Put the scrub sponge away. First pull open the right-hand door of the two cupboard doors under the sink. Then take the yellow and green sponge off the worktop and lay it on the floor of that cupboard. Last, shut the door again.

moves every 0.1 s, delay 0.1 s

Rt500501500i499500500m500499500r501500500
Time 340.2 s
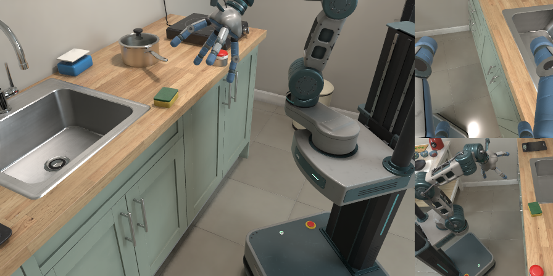C536 R497605490449573455480541589160t500407658i593500658m500593658r407500658e595572524

R496506498499498501500t500512500i488500500m500488500r512500500
R491516494498496502500
R484527488497493504500t500511499i489500499m500489499r511500499
R480534485496491505500t500511499i490500499m500490499r510500499
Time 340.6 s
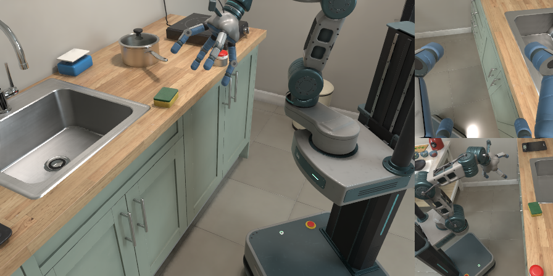C536 R495610488449571452476542588146t500418658i583500658m500583658r417500658e594572524

R477540484496491506500t500512500i489500500m500489500r511500500
R476545483496491506500t500513500i488500500m500488500r512500500
R477547482496493506500t500513500i488500500m500488500r512500500
R477548483496494506500t500512500i488500500m500488500r512500500
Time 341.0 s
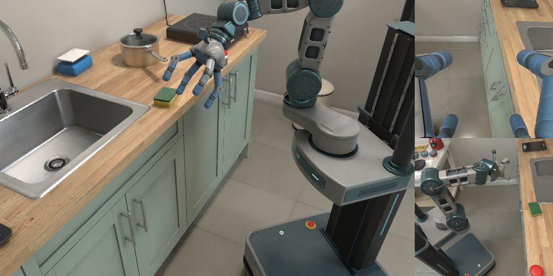C536 R485627481451564441461544581118t500433657i570500658m500570658r430500658e585571524

R478548484497496505500t500512500i488500500m500488500r512500500
R479549485497498505500t500512500i488500500m500488500r512500500
R480549485498500505500t500512500i488500500m500488500r512500500
R481549485499501504500t500505500i488500500m500488500r512500500
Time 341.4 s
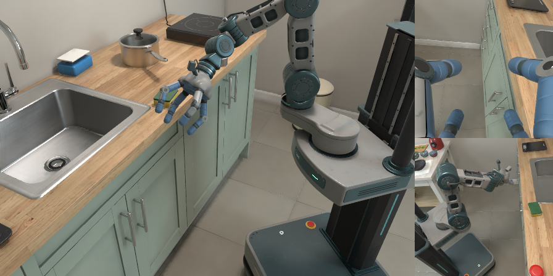C536 R476647474450558435453545576089t500448657i556500658m500556658r444500658e567572524

R483549485500503503500t500505500i495500500m500495500r505500500
R484550486500505503500t500503500i495500500m500495500r505500500
R485550487500506503500t500504499i494500499m500494499r506500499
R486550488501508502500t500513497i479500495m500479495r521500495e458522485
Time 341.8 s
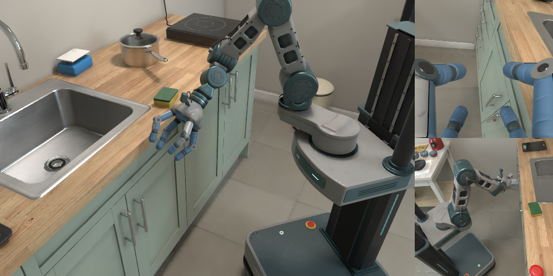C536 R469668468445555437454543578074t500454657i548500658m500548658r452500658e548577521

R488549489502510502500t500506499i492500498m500492498r508500498
R490548489502511502500t500497501i503500501m500503501r497500501
R492548491501512500500
R493546493501514500500
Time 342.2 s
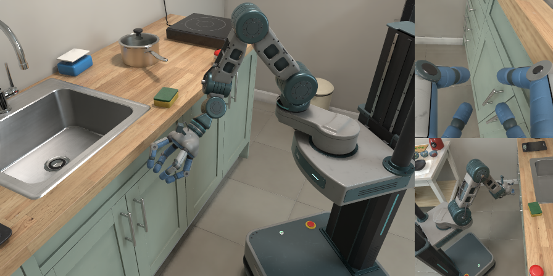C536 R463689463436555447465541584062t500459657i540500656m500540656r460500656e530587513

R496541496500514500500
R498536497500513499500
R500530500499513499500
R501525500499512499500
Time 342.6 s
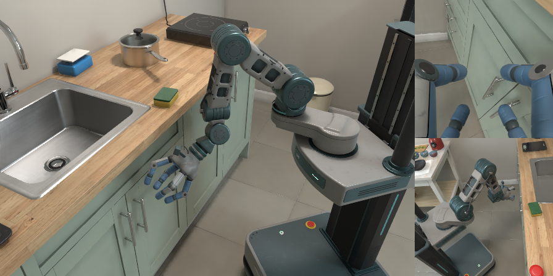C536 R462705462428556459481541589070t500455657i544500657m500544657r456500657e516597500

R501521500499511500500
R501519501499510500500
R502517502499509499500
R502515502498509499500
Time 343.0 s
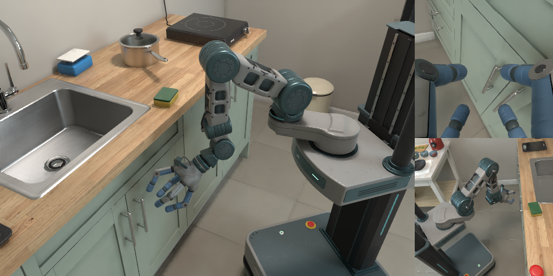C536 R462714463423556469494543590070t500455657i544500657m500544658r456500658e508605488

R502513502498508499500
R502513502499508500500e490514481
R503512502499508500500
R504511502498507500500
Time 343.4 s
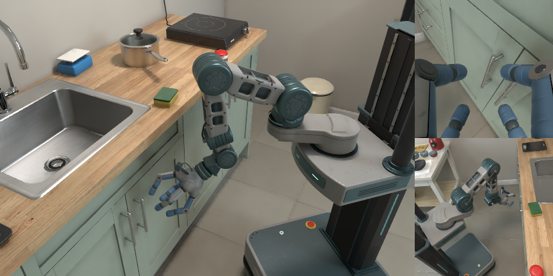C536 R463720464421556476505545589070t500455657i544500657m500544658r456500658e503612481

R503510504498507499500
R503511504498508499500
R503511502498508500500
R504510503498508500500
